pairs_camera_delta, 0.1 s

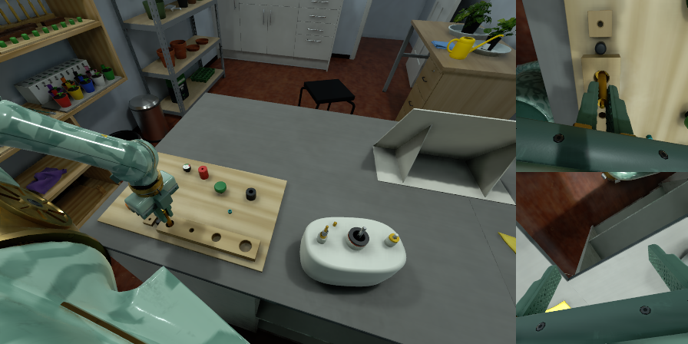R 369 319 262, 0 68 73, -82 -42 39, 110. L -252 118 603, 0 68 73, 51 -63 59, 11. Base. Head 35 47. Camera 598, 0 -68 -74

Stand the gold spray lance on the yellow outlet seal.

R: position x=+0 y=+0 z=+0 | L: position x=+0 y=-10 z=-11 rotation rx=+0.2 ry=+0.0 rz=+0.0 grip=-11
